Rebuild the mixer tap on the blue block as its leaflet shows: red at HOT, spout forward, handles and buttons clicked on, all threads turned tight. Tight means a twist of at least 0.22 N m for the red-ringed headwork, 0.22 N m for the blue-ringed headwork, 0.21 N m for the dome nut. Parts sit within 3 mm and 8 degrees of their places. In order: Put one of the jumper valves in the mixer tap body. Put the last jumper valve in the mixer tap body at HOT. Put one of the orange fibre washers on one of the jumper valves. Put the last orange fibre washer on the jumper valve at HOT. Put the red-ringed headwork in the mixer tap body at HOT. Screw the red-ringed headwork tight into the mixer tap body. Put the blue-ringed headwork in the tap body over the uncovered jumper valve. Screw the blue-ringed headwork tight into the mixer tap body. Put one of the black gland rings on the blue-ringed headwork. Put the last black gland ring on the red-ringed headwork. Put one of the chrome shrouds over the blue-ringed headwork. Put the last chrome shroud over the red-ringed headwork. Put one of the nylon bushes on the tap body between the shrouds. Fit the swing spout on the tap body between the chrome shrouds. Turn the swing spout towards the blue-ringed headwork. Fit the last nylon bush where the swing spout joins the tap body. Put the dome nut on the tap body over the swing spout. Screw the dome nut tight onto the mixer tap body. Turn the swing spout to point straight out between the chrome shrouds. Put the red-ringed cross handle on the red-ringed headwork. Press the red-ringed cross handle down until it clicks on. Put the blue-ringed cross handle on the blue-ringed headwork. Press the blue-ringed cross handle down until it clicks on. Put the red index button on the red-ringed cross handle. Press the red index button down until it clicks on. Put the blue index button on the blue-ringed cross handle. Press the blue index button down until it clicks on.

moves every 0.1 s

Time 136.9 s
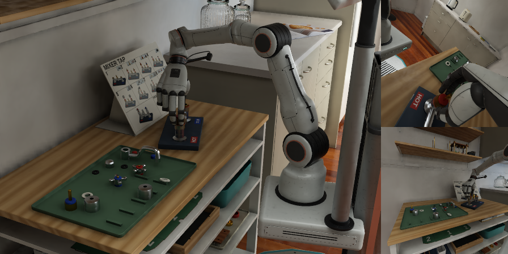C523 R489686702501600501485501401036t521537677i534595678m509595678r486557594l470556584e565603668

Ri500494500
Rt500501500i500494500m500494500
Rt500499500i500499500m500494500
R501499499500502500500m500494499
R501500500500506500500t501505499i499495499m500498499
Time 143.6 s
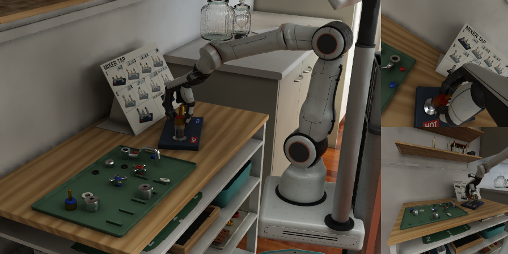C523 R490685703500600501420500559037t522537677i534596678m509596678r486557594l470555585e604594635

hold
hold
Rt500504500i500496500m500496500
Rt500505500
Ri500496500m500496500
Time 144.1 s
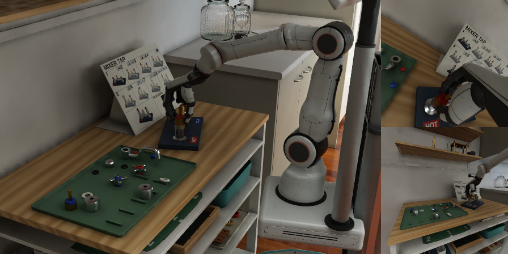C523 R490685703500600500419500559031t522540677i534593678m509593678r486557594l470555585e605594635

Rt500499500i500496500m500496500
Ri500496500m500496500
Ri499500500m500496500
Rm500495500
Rt500505499i499497499m500499499
Rt501517496i499491498m500494497r500501496l500501497
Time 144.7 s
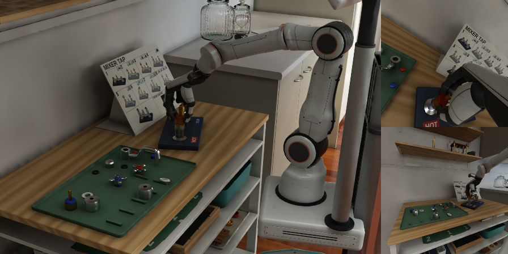C523 R490685703500600500419500559028t521540676i533590678m509588678r486557594l470555585e605594635

Rt502526493i499487497m500490495r500500496l501500496
R500500500500503500500m499489496r500500496l501501496
R500500500500510500500t502524493i498487496m499489496r500500496l501501496
R500500500500516500500t503526492i498486496m499488495r500500496
R501500500500520500500t504530490i497485495m500487494r500501496l501501497
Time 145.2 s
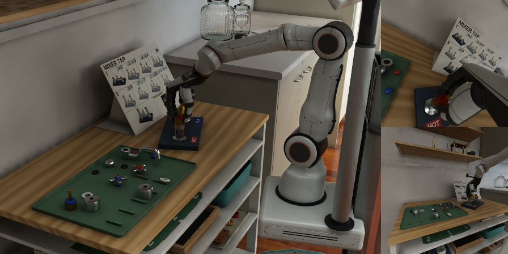C523 R490685703499600499431500572024t520542676i534588678m508587677r486557587l470557578e605594635

R501500500500523500500t505533488i497483494m500485493r500501496l500501497
R500500500501526499500t505534488i497482494r500501496l500501497
R500500500501523499500r500501496l500501497
R500500500501513499500t506534488r500501497l500501497
R500500501500504499500
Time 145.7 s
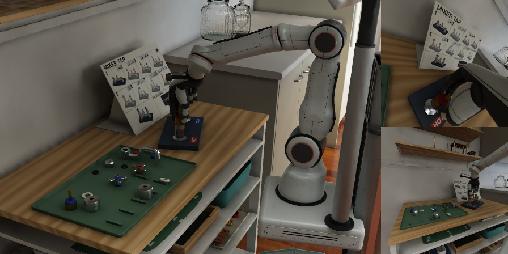C523 R490685703499600501460499591023t519542676i534588678m509587677r486559581l469559573e602594638

Rt508535488m499484493r499502498l500501498
hold
R501500501500506500500
R501500500500519500500
R501500500500530500500
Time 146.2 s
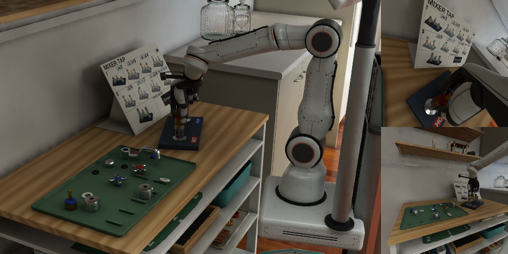C523 R490685702499600500477499597024t518542676i534588678m509587677r486560580l469559572e599594639

R501500500500534499500t509535487r500501499
R501500500500530499500
R501500500500517499500t513535487
hold
Rt517535487m498482492
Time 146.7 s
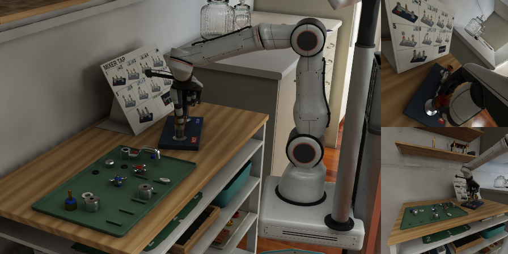C523 R489685702499600501510499600023t514542676i534586678m510588678r486561579l469559572e589594643

hold
Rt511522494i498490497m499489496
Rt502504499i500498499m500498499
Rt500499500i500501500m501501500
Rt500499500i499502500m500502500
Rt500499500i499502500m500502500
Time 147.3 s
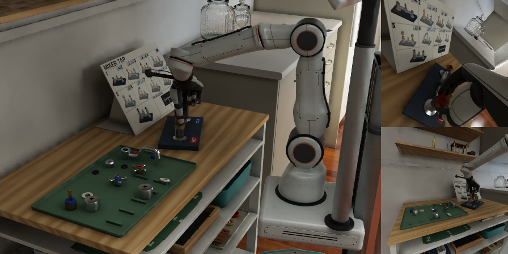C523 R490685703499600501510499599028t514539676i535589678m510590678r486561579l469559572e588594643

R501500500t500499500i500502500m500502500
R501497500t502494500i500508500m500507500r500498503l501498503
R501488500t505489500i499514500m500510500r500499505l500498504
R500476499t506493500i499511500r500496507l501497508
R498464498500498500500i499505500r500498509l500499506
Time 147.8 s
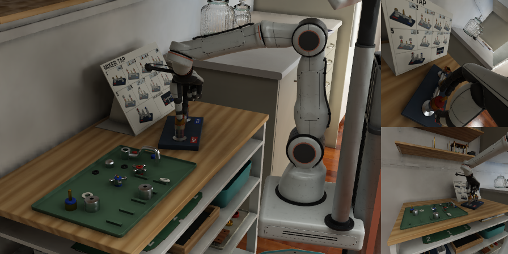C523 R490678702499600501511499599049t519530676i534602678m510600678r486557586l469556578e590594642

R495458493500496500500t502501500m499501500r500499506l501499503
R489458484500495500500t501501501i500499500r500501505l501500502
R482463474500495500500r500500503l501500502
R476472466499494500500r500500503l500500502
R472481461499494499500l500500503
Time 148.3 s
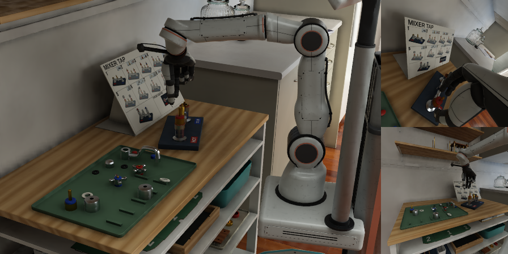C523 R481659689499600501501499600048t521531677i534601678m509601678r486557593l469556582e590594642

R470488458499494500500
R470495458499493500500
R470499457499493500500l501499501
R469501456499493500500
R470504457499493501500
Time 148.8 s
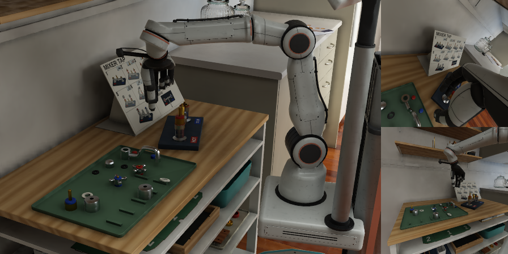C523 R465657665500600501489499599048t521531677i534601678m509601678r486557594l470555585e579595640

R470506458499493501500
R471507458499493501500
R470509457499492501500
R470510458499492501500
R470511458499493501500
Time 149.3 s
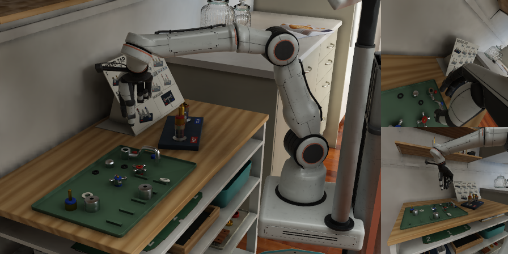C523 R450661642500600501476499597048t521531677i534601678m509601678r486557594l470555585e565599635

R471512458499493501500
R471513458499493501500
R471513459499493501500
R471514460499493501500
R471515459499493501500
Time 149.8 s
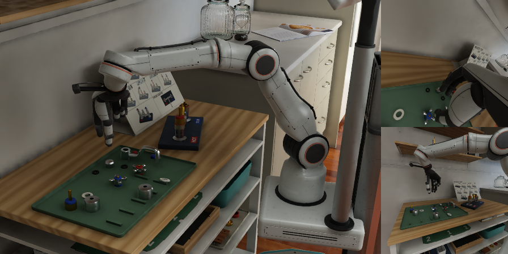C523 R434668618500600501464499593048t521531677i534601678m509601678r486557594l470555585e550608626

R472516460499493501500
R472518460499493501500
R472519460499494501500
R472520462499494501500
R474522464499494501500
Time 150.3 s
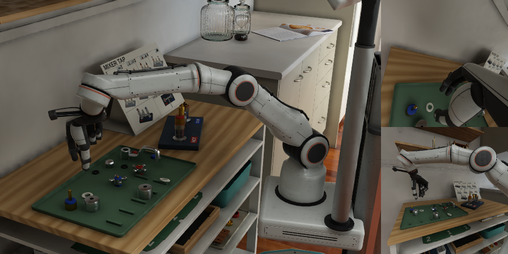C523 R420678596500600501453499589048t521531677i534601678m509601678r486557594l470555585e534623614

R477524468499495501500
R483523476499496502500
R490521487
R496517494
R499509499
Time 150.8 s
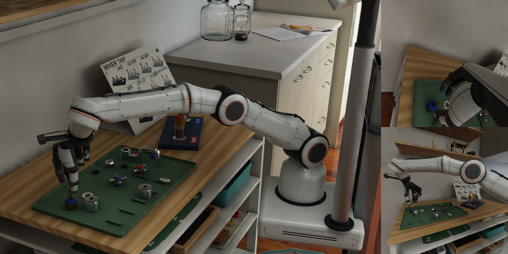C523 R414690586499600500450499586048t521531677i534601678m509601678r486557594l470555585e527636608

hold
hold
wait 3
R501499501
R501499502
hold
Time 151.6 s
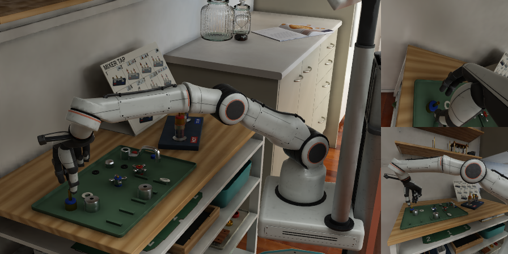C523 R413690587499600500450499586048t521531677i534601678m509601678r486557594l470555585e527635608

hold
hold
R502511500
R503523499
R503530499
R502528500
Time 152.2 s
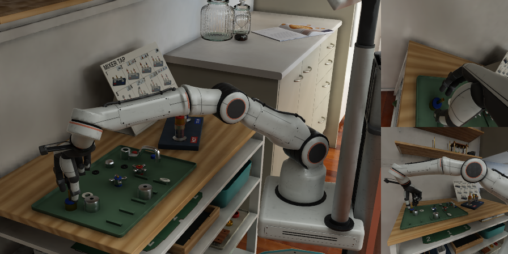C523 R414699586499600500449499586048t521531677i534601678m509601678r486557594l470555585e528634608

R501522500
R501514501
R501506501
hold
hold
Rt501504500i500498500m500497500
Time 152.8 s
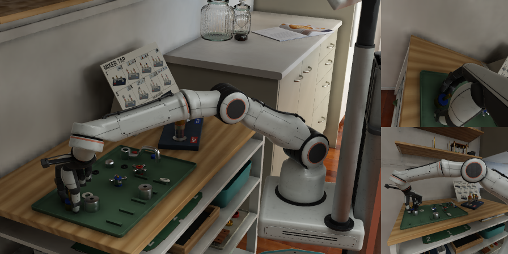C523 R414706586499600500450500586048t521531677i534601678m509601678r486557594l470555585e528634608

Rt501506500i500496500m500495500
Rt500506500m500495500
Rt500505500i500496500m500495500
Rt500505500i500496500m500495500
Rt500505500i500496500m500495500
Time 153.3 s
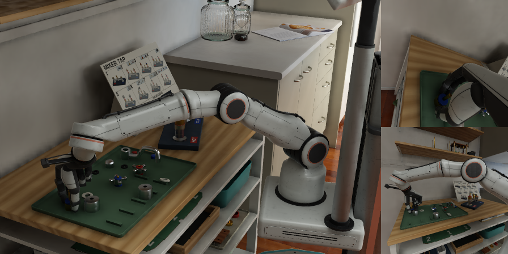C523 R414706586499600500450500586034t521539677i534596678m509593678r486557594l470555585e528634608

Rt500500499i500496500m500495500
Rt500499500i500496500m500495500
Ri500496500m500495500
Ri500496500m501500500
Ri500495500m500501500
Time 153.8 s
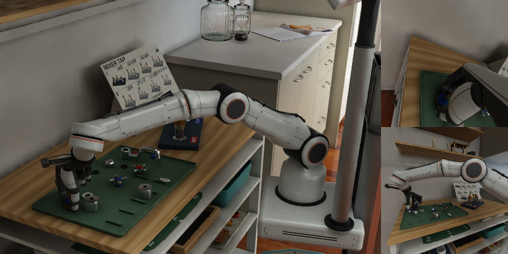C523 R414706586499600500450499586029t521539677i534590678m509587678r486557594l470555585e528634608

Rt500505499i500499500m500498499
Rt501511497i499498499m500495498r500500497l500501497
Rt501515496i499496498m500493497r500500496l501500496
Rt501512497i499496498m500495498r500500496l501501496
R501495501t501508499i499496499m499496499r500500496l501501496
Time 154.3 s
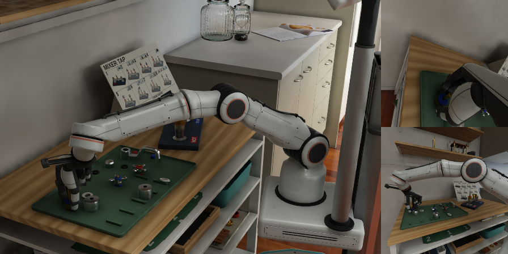C523 R414706586499600500449499586025t521541676i534590678m509586677r486557590l470556581e528634608

R501490501r500500496l501501496
R501486501t500509498r500501496
R501486501t500508498r500501496l500501497
R501490501t500509498r499501496l500501497
Rt500510498i500494499m500495498r499501496l500501497
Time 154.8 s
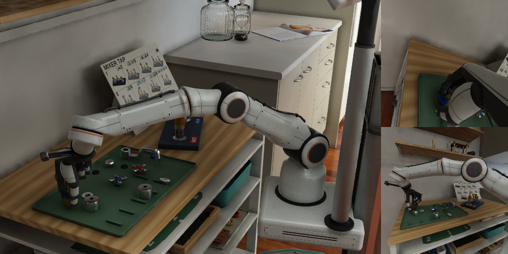C523 R414701586499600500450500586025t522541677i533591678m508587678r486558584l470558575e528634608

Rt500511497i499494498m500494498r499501497l500501497
R501498500r500502497l500501498
Rt501513497i499492498m500493498
R502497501r500502499l500501499
R504490507r499502499
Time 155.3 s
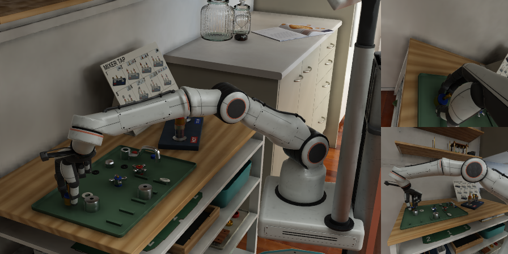C523 R414701586499600500449500586025t521541677i534590678m509586678r486560580l469559572e528634608

R507482513500499500500
R513478523500494500500
R518480531500490500500
R521480540499487500500
R523482543499485500500
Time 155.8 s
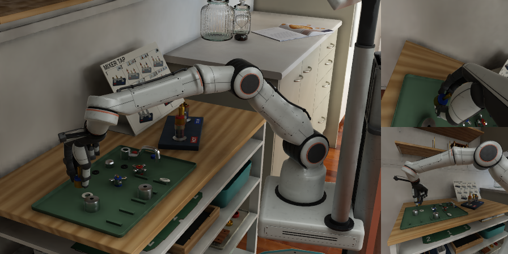C523 R420692600499600500438500579025t521541677i534589678m509586678r485561579l469560572e540616618

R526482546500483500500
R526484546500483500500
R525485546500483500500
R525487546500482500500
R525487546500482500500
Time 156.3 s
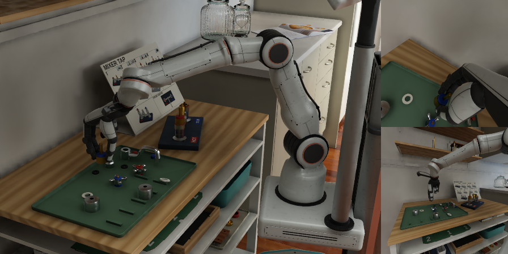C523 R433684625499600499416500554025t521541677i534589678m509586678r485561579l469560572e563600634

R524488546500483500500
R524488544500483500500
R524489543500482500500
R523490541500483500500
R521491540500484500500
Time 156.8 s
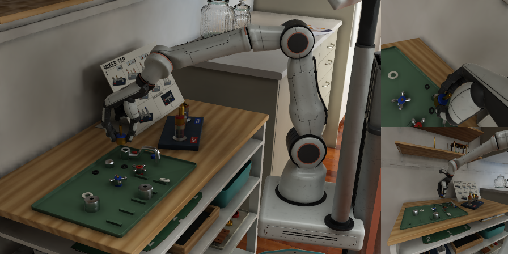C523 R445679649500600499403500523025t521541677i534589678m509586678r485561579l469560572e580595642

R520492538500484500500
R520493537500484500500
R521493537500484500500
R521493539500483500500
R522493540500483499500
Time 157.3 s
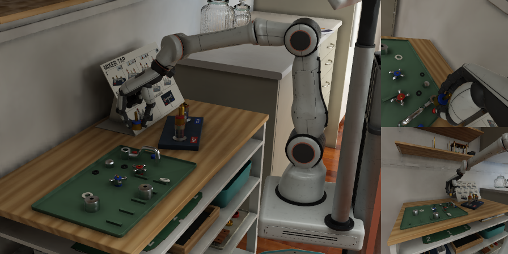C523 R455676670499600500400499493025t521541677i534589678m509586678r485561579l469560572e584594645

R523493542500482499500
R523493542500481499500
R523495542500481499500
R523496544500482499500
R524495545500482499500
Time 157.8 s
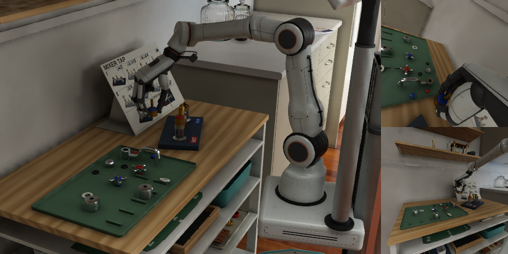C523 R466673694499600500409499459025t521541677i534589678m509586678r485561579l469560572e579596653

R525496545500481498500
R525497545500481498500
R525498547500482498500
R525498547500482498500
R526499547500482498500
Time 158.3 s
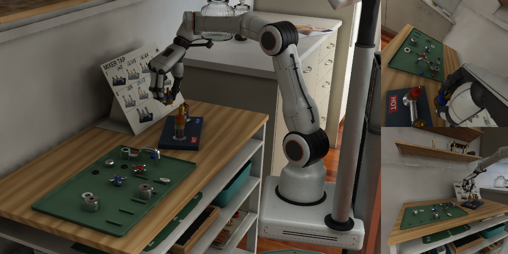C523 R479671720499600500428499430025t521541677i534589678m509586678r485561579l469560572e569603670

R526501547500483498500
R525503546500484497500
R523507542500486497500
R520510536500489498500
R514513524500493498500
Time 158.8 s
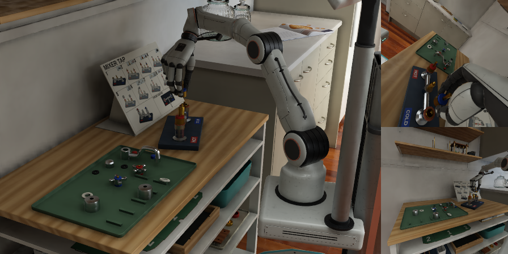C523 R491673744499600500450499413025t521541677i534589678m509586678r485561579l469560572e562616690

R508515513
R503510504
hold
Rm500493497
hold
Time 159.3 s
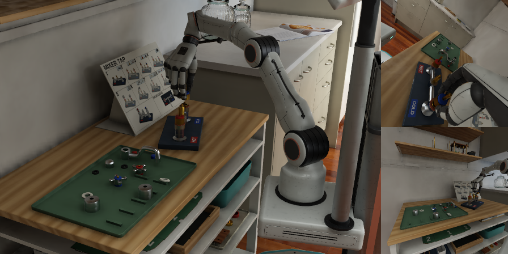C523 R493678748500600500452500412025t521541677i534589678m509586678r485561579l469560572e561620694

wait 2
R500499498
R500499497
hold
R501498498
hold
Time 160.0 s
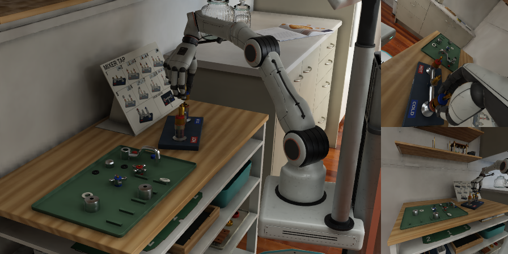C523 R493678747501600500452500412025t521541677i534589678m509586678r485561579l469560572e561619693

hold
R500504500
R499509500
R499509499
R500507499
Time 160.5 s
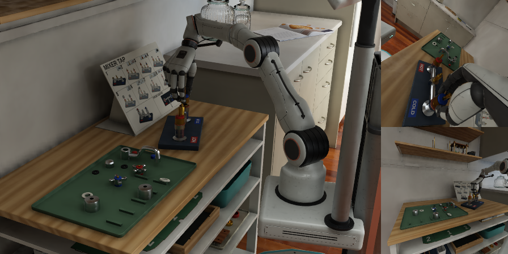C523 R492682747501600500452500412025t521541677i534589678m509586678r485561579l469560572e561620694

R501506499
R501507499
hold
hold
hold
R501500499501513500500t501517496i498493498m500493497
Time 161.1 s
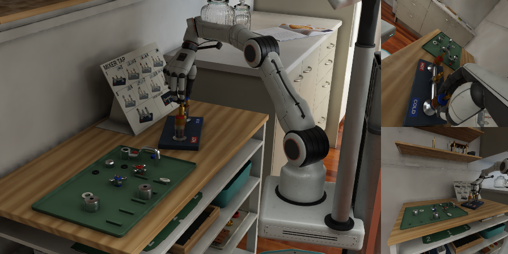C523 R492684748501600500452500412024t521541677i534589678m509585678r485561579l469560572e561620694

R501500499501526500500i498492498m500492497
R501500499500534500500
R502500500501538500500t502518495
R502500499501542501500
R502500499502544501500
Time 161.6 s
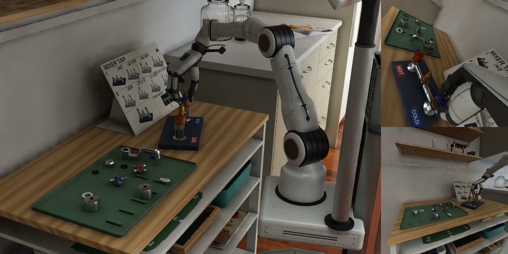C523 R492684748501600499410501457024t520540677i533588678m509585677r485561579l469560572e572606680

R502500499502544501500
R502500498502541501500
R502500498501538500500
R502500498501534500500
R502500498502530500500
